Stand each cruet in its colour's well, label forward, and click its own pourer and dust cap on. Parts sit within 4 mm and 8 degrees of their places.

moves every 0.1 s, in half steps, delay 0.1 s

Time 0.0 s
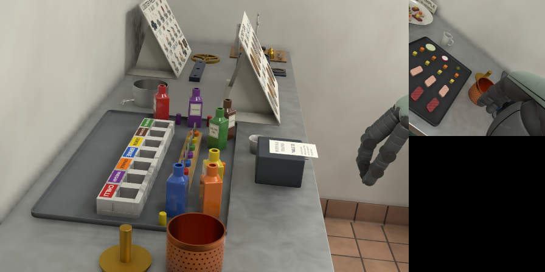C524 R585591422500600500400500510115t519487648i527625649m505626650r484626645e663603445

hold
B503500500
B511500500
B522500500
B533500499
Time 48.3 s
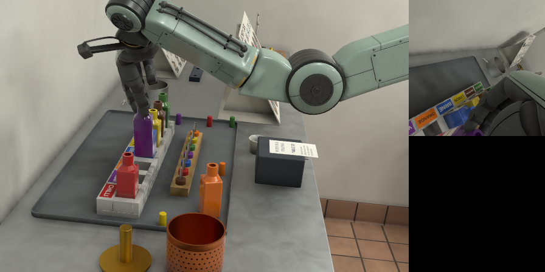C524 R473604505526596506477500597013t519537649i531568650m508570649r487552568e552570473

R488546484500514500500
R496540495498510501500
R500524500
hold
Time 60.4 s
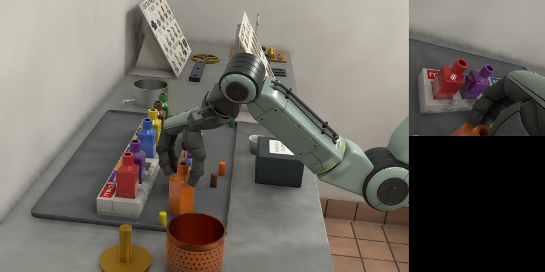C524 R497630487500600500432500574043t520524648i531586650m508586650r487548579e595618470

Rt500503500i500495500m500495500
Rt500503500i500495500m500495500
Rt500499500i500498500m500495500
Rt500503500m500499500
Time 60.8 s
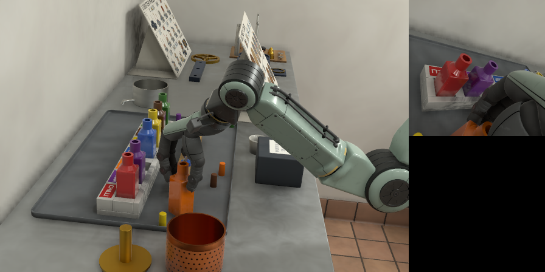C524 R497631487500600500432500574037t520525648i531581650m508581650r487548579e595618470

Rt500511499i499496499m500497499r500501498
Rt501519496i499492498m500494497r500500496
Rt501519496i499491498m500492497
Rt501520495i499489497m500490496r500500497
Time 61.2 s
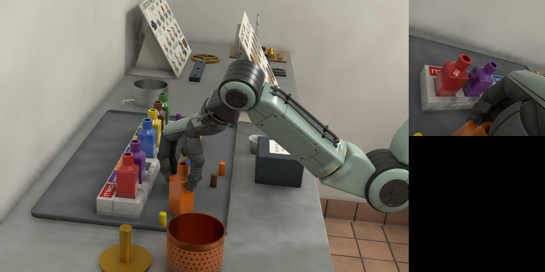C524 R497631487500600500432500574034t520527648i531580650m508581650r487549577e595618470

R500486500500498500500t501519496r500500497
R500462500500494500500i498489497r500500497
R501436514500484500500r500501497
R504414539500472500500m499490497r500501497
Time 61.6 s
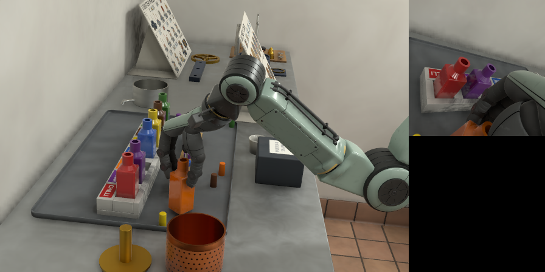C524 R497626487500600500430500571034t520527648i531580650m508580650r487548573e592616471

R501416572500462500500
R491442602499454498500r500501497
R466472608499452498500
R435492596498452501500
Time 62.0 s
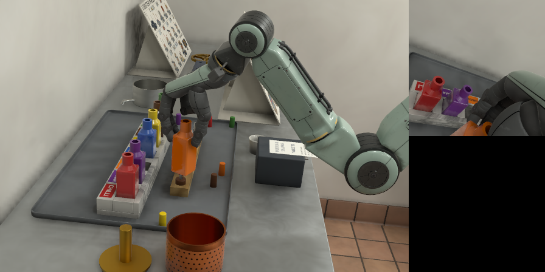C524 R496611504501600500411500546034t520527649i531580650m508580650r487550569e586611485

R415510573498456501500t502520496r500501498
R409522545500466503500
R418532524500474503500
R447536509501482502500
